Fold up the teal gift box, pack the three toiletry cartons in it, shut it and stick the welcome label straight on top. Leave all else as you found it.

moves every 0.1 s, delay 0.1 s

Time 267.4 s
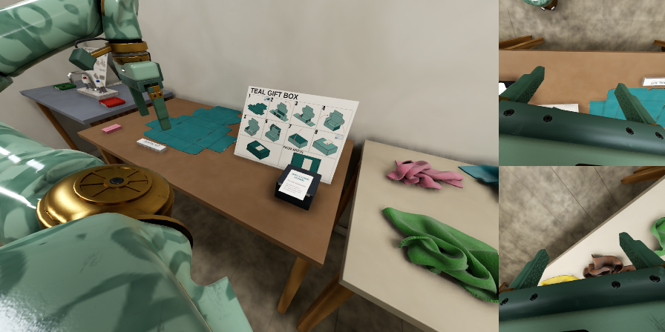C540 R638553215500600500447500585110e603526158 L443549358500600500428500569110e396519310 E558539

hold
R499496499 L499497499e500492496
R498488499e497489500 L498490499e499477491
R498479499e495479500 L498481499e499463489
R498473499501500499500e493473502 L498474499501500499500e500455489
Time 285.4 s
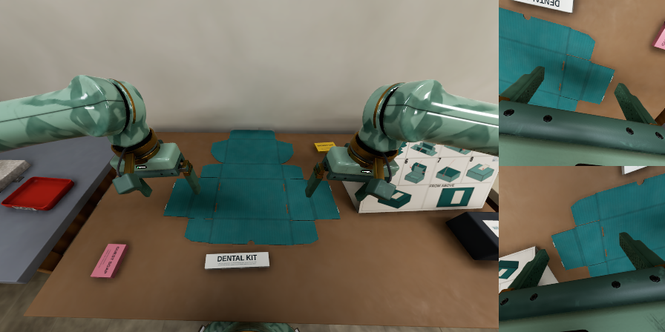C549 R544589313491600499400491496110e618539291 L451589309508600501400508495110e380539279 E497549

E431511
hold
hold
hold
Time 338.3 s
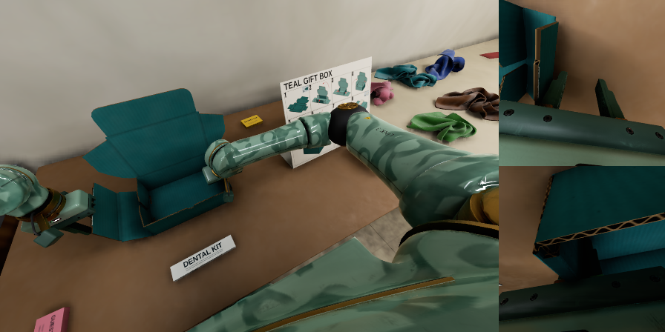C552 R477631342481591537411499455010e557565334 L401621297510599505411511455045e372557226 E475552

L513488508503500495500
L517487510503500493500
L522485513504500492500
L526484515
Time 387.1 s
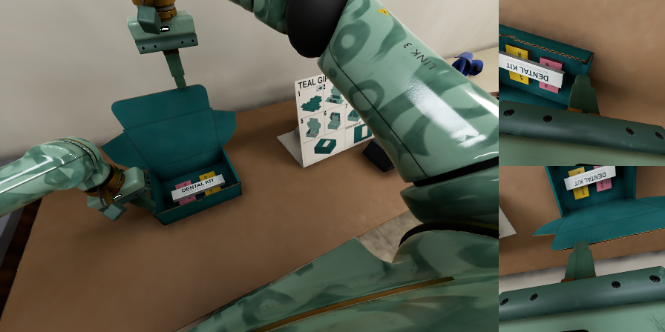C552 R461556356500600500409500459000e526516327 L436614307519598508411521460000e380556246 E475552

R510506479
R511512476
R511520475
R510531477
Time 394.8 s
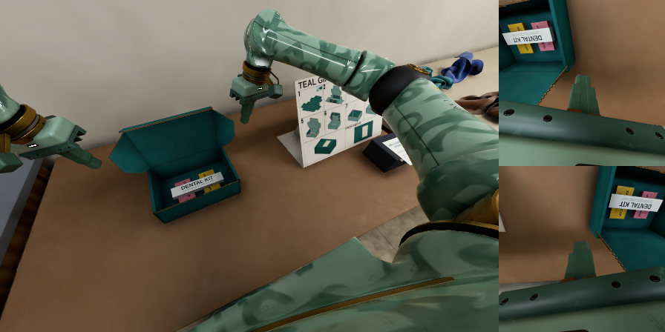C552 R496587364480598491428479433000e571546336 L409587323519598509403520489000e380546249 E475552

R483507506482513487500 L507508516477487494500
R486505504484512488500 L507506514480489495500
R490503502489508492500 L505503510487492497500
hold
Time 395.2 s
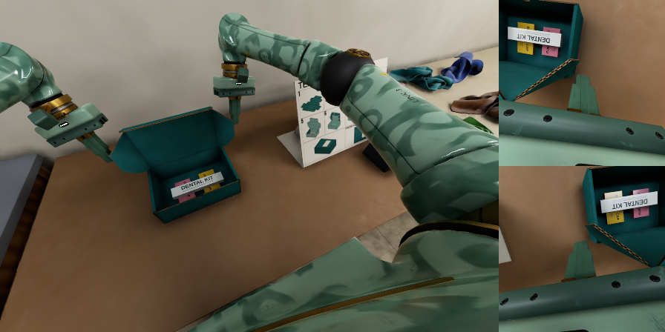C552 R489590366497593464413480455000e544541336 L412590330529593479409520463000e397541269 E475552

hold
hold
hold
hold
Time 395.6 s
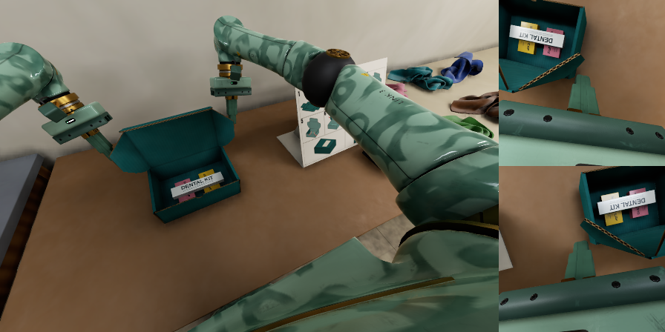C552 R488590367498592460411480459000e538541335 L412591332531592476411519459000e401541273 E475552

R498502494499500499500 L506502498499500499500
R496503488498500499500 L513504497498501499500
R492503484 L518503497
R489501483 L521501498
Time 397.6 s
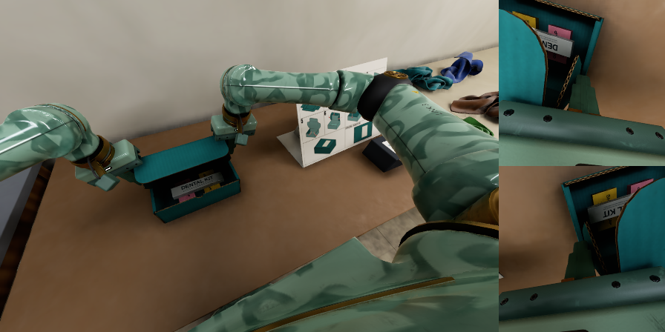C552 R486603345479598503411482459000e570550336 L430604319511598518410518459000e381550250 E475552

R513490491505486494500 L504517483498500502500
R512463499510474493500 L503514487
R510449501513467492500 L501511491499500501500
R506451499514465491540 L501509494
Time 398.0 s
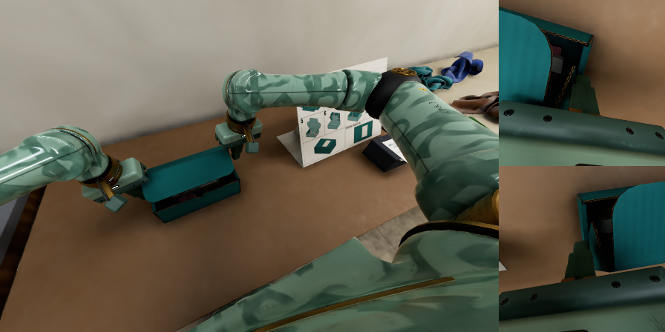C552 R491599341485599508419492442000e573547335 L432610312509598516410515459000e380553248 E475552

R495460492514465491540 L501509496
R484469484514465491540 L500509498
R472480476514465491521e461488503 L499507499
R463488470514465491500e452492502
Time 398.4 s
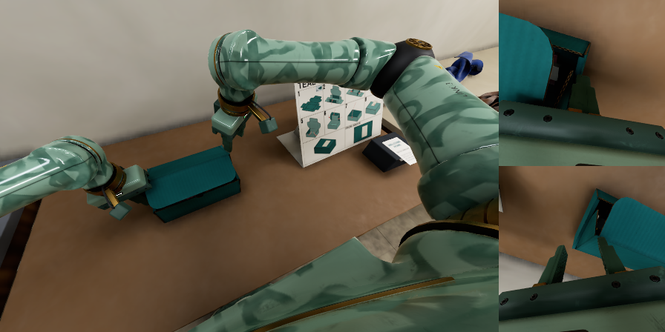C552 R490583338489597522457515411048e568537337 L432613310508598516410514459000e380555247 E475552

R459494468514466492500e448495499
R459499468514466492500e449500496
R461509470513466492500e453511494
R465518473512468493500e459520492
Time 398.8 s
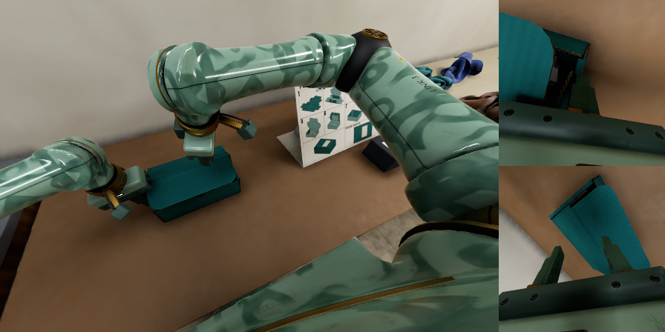C552 R474580325486593535508536407060e547535337 L432614310508598516410514459000e380555247 E475552

R479514484508480496500e477516495
R492506494
hold
hold
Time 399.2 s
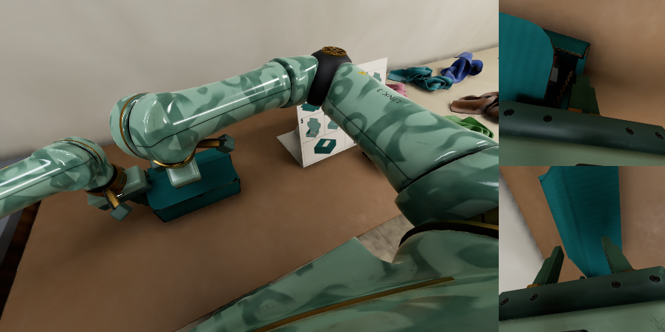C552 R465585318481589541537545419060e536540335 L432614310509598516410514459000e380555247 E475552

R500499500500500500500
hold
R500508501
R500522503 L499504500
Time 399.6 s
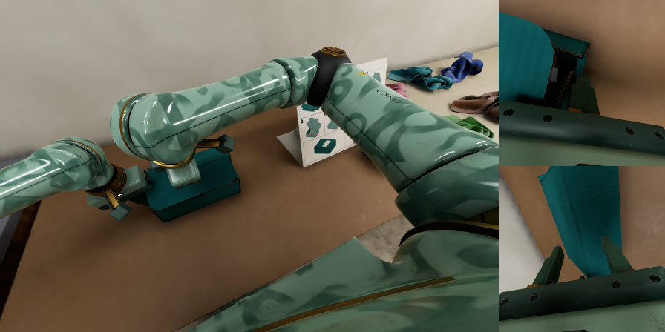C552 R464585318481589541537545419060e536540335 L432614310509598516410514459000e380555247 E475552

R498529507
R494527512
R492522518
R491518521e503523497
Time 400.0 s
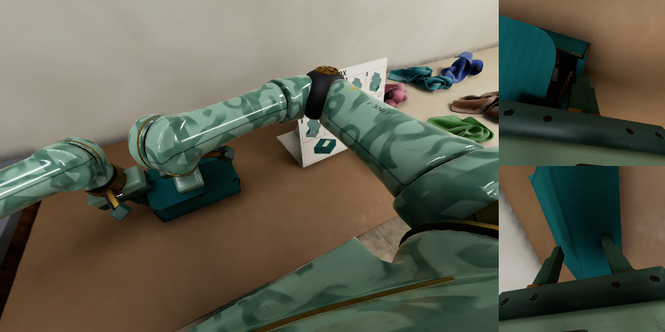C552 R463595321481589541537545419060e537549334 L432614310509598516410514459000e380555247 E475552

R494518516
R498519506
R501518498499500499500
R502514496495500498500
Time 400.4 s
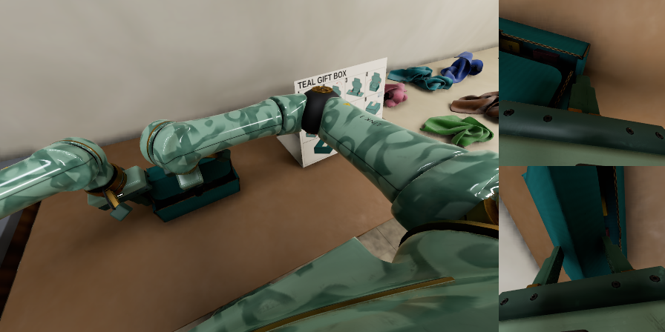C552 R461602326481589541537545419060e538557333 L432614310509598516410515459000e380555247 E475552

R502512495490501496509
R503511494486501493500
R504511492483500492510
R504512490482500492500
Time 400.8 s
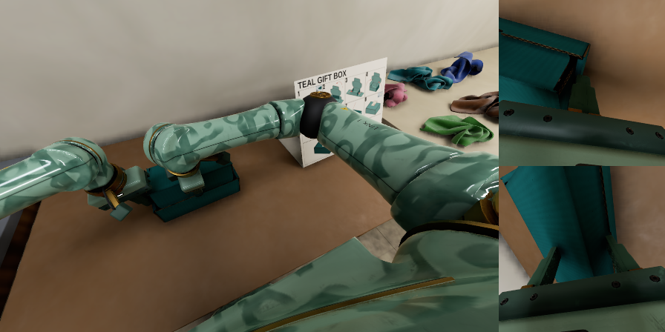C552 R462607324487594530539533414071e537558333 L432614310509598516410515459000e380555247 E475552

R504512490483500493504
R503511492485500494500
R502510495489500495500
R501507497492500496500
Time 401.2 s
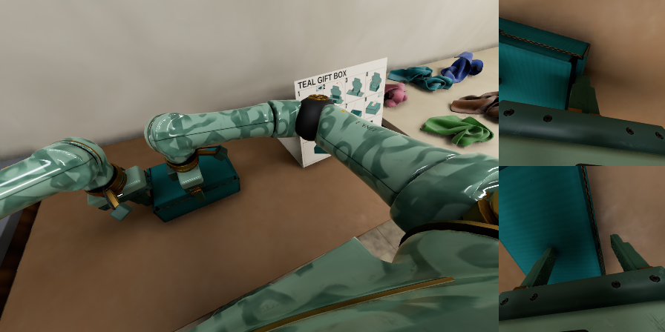C552 R463612321496600507541508409085e537560332 L432614310509598516410515459000e380555247 E475552

R501505499
R500502500498500499500
hold
hold
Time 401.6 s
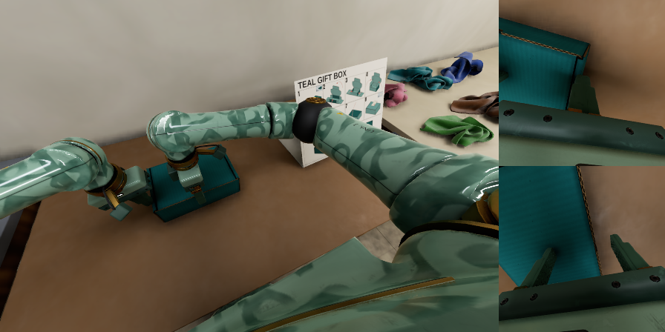C552 R463614320500600500541500409085e536561331 L432614310509598516410515459000e380555247 E475552

R500484500 L494489498
R503469501500500500460 L488476493500501501530
R520473509503500502460e523486509 L483474479501505502500
R541489516505500504460e546500510 L482483464501509504500
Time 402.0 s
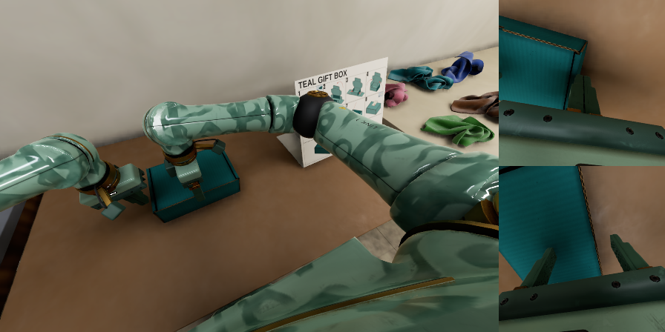C553 R464608320500600500542500409081e536556332 L430609309508598516410514459015e379552244 E475552

R552499521507500505490e560506508 L481488457501511505500
R553500521507499505500e562505503 L481489456500512504500
R553499520507499504500e563505497 L479490455500512504500
R554499518507499504500 L479490455500512505500
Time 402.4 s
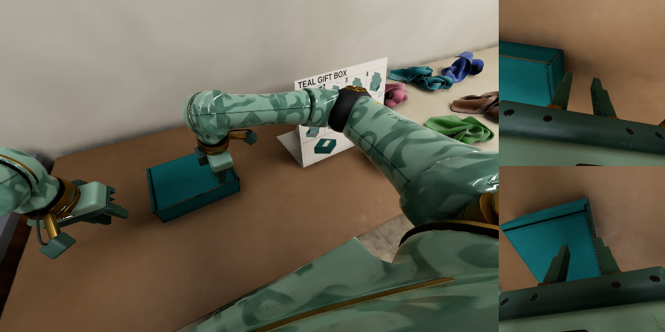C553 R482605328493599509542511410040e558557335 L422603293505598516404510473030e372548228 E475552

R555500517507499505500 L480489455501512505500
R555500516507499505500 L480489455501512505500
R554498515507500504500 L480490455500512505500
R551498513507500504500 L482492464499510504500
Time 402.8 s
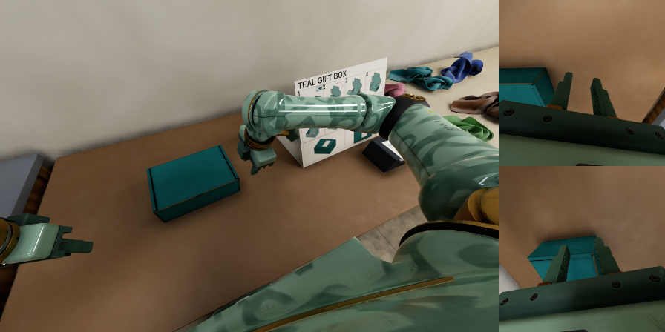C552 R505605335485597518542523412040e585559329 L413599274502598518401504490030e369544206 E475552

R533499507 L490495481499506502500
R513500503
hold
hold
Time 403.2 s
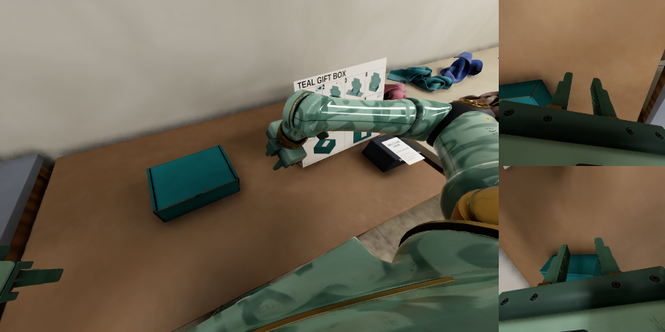C552 R519604339481595524541530414040e602556321 L409597265500598517400500500030e370542194 E475552

R500499499501500500500
hold
hold
L499499499
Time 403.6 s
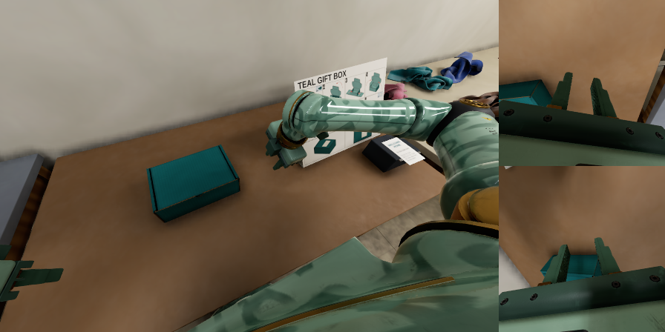C552 R519604339481595525541531414040e602556321 L409597265500599517400500500030e370542194 E475552

L500499499
hold
hold
hold
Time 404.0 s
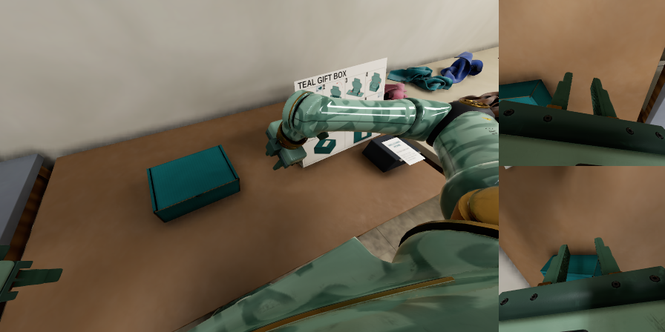C552 R519604339481595525541531414040e602557321 L408597265500599517400500500030e370542194 E475552

R522499505502500502500
R544499510505499504500
R556497511507499505500
R556496508508499505500
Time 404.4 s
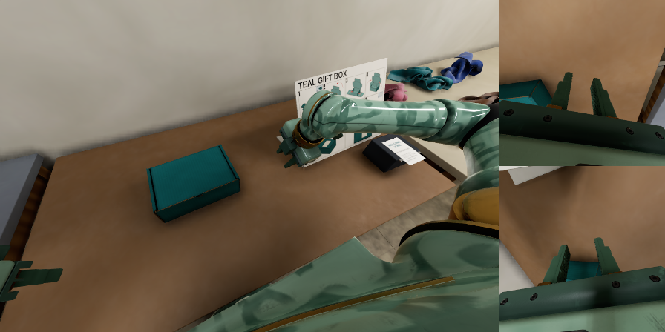C552 R530604342478593529540536416040e611553314 L408597265500599517400500500030e370542194 E475552

R555495506507499505500
R555495505507499505500
R555494503507499505500
R555494501507499506500e515458443
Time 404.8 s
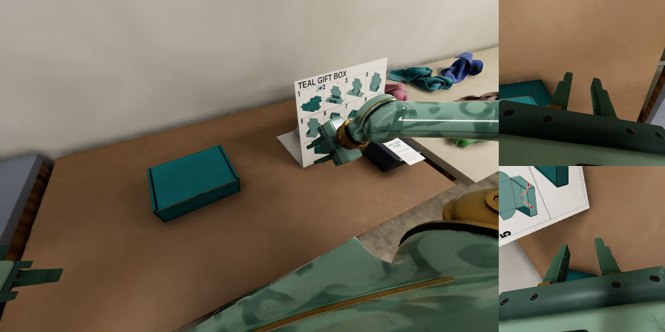C552 R553603344471588539538548421040e628535291 L408597265500599517400500500030e370542194 E475552

R554494499506499506500e508464448
R554493498506499506500e502468453
R554492496507499505500e499474458
R554493496507500504500e502494456
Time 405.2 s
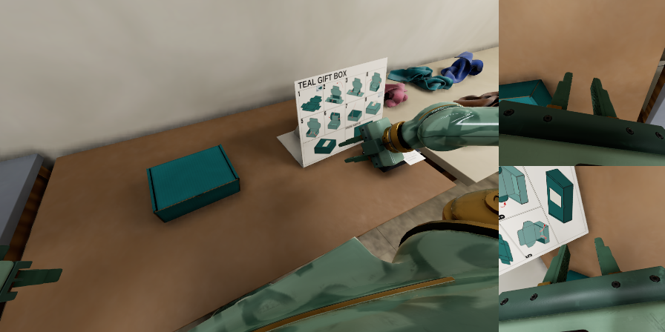C552 R576600344463581546535558426040e632519269 L409596265500599517400500500030e370541194 E475552

R554493496507500504500e506519450
R553493494507499505500e506540446
R553494492507498506500
R552495492507498506500
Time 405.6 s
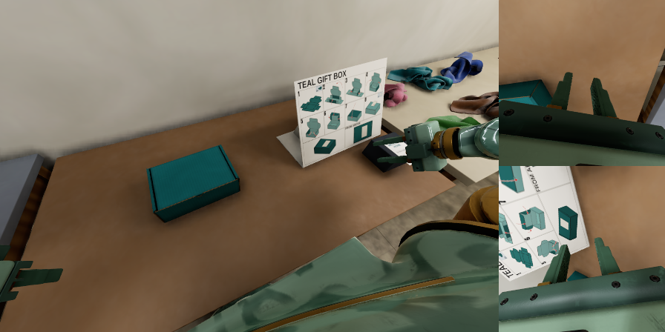C552 R599597342459573554530567433040e633525249 L408597265500599517400500500030e370542194 E475552

R552495493507498505500
R553495493507499505500
R554495494507499505500
R555496494507499505500e497534500
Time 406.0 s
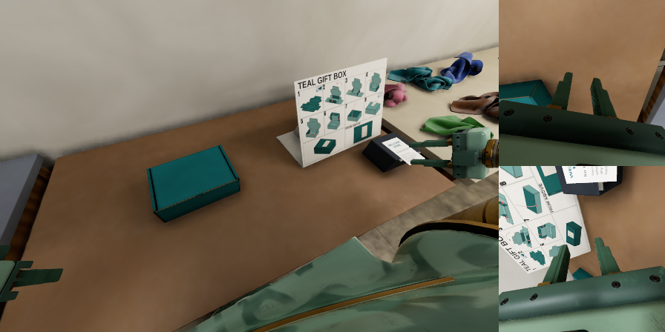C552 R621595339452563561526576441040e632541237 L408597265500599517400500500030e370542194 E475552

R555497496507499505500e497540509
R552498497506500505500e497540518
R534499499504500503500e499523516
R513499500e500508508
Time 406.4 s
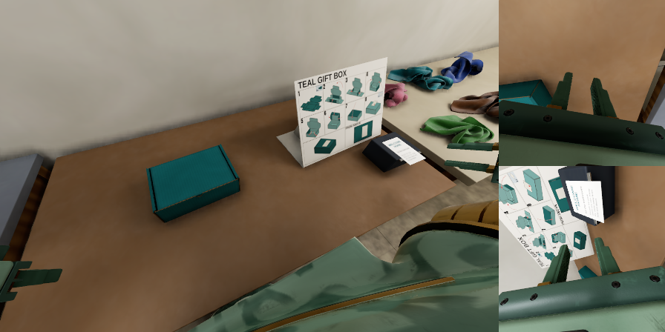C552 R643593336447553566520584449040e631556240 L408596265500599517400500500030e370541194 E475552

hold
hold
hold
hold
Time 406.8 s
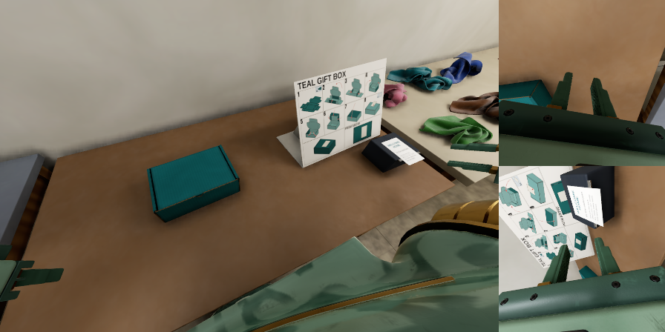C552 R645594337447553566521584450040e631559242 L408597265500599517400500500030e370542194 E475552

hold
R501499501
hold
hold
R500500500
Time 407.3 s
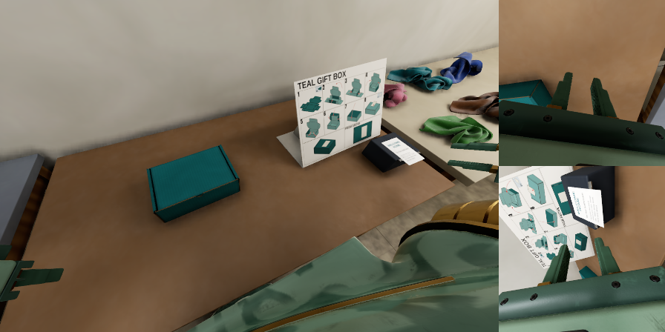C552 R645594337447553566521584449040e631559242 L408597265500599517400500500030e370542194 E475552

hold
R500508502502500501500e497513503
R500523507508499504500e489538511
R501536511513499506500e482555521
R500540514514499506500e479554529
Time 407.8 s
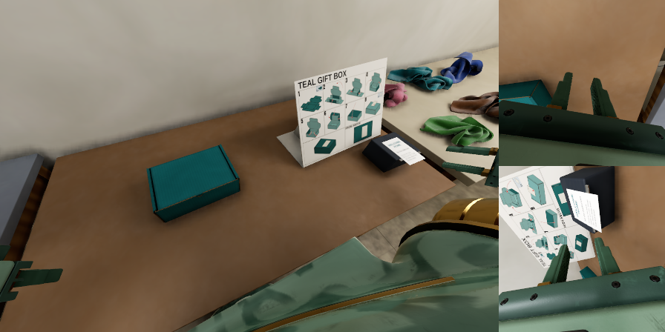C552 R645599339445546570518588456040e629566244 L409597265500599517400500500030e370542194 E475552

R496534517511500505500e483538529
R492520521506500502500
R491508522
R492503519
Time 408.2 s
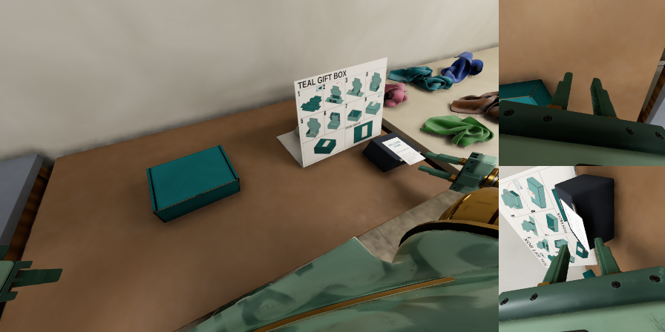C552 R643611346442533575513594469040e623582255 L408597265500599517400500500030e370542194 E475552

R495501513
R498500506
hold
hold
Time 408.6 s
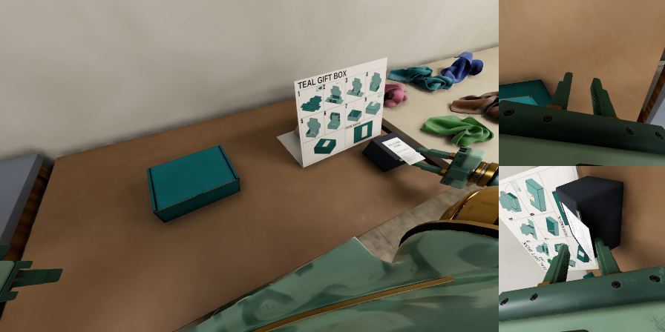C552 R642612351443534575514594468040e622583259 L408597265500599517400500500030e370542194 E475552

R500499499500500500460
R500499500
hold
hold
R499500502
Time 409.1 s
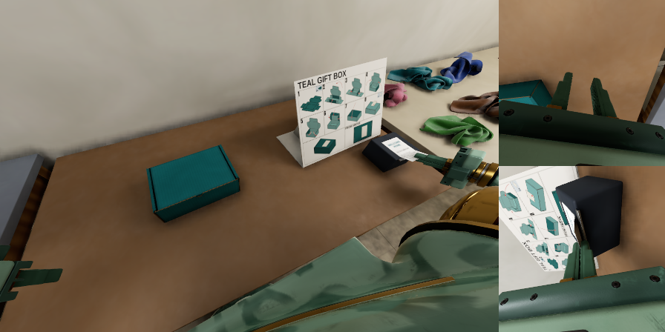C552 R642611351443534575514594468000e622583259 L408597265500599517400500500030e370542194 E475552

hold
hold
hold
hold
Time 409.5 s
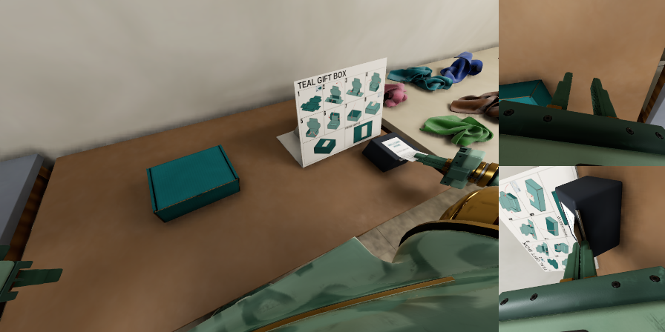C552 R642612351443534574514594468000e622583259 L408597265500599517400500500030e370542194 E475552

hold
R499491503
R498480505
R498465507
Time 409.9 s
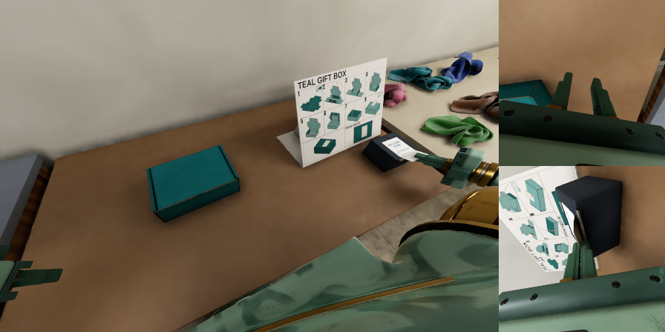C552 R642611351443534574514594468000e622582259 L408597265500599517400500500030e370542194 E475552

R496455506
R483452505
R468455506
R460458507
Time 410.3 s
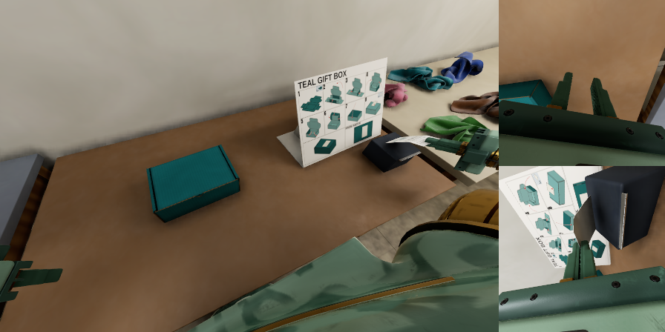C552 R638594354443534574514594468000e625577255 L408597265500599517400500500030e370542194 E475552

R458459507
R458460507
R457461508
R456462509
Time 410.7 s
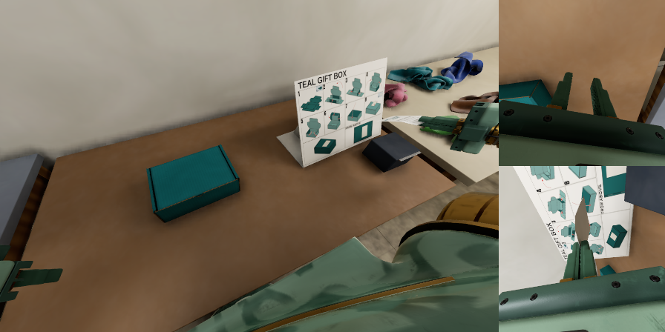C552 R621577357443534574514594468000e627574250 L408597265500599517400500500030e370542194 E475552

R456462509
R456463509
R455465510501499500500
R453467511
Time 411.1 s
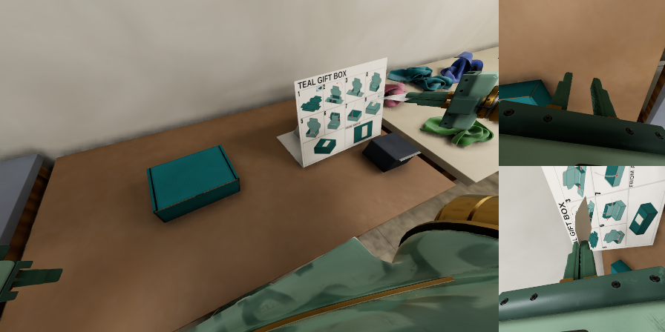C552 R603562361442534574514594468000e630567251 L408597265500599517400500500030e370542194 E475552

R452469511
R452471511e506479525
R450473512e504481530
R448477512
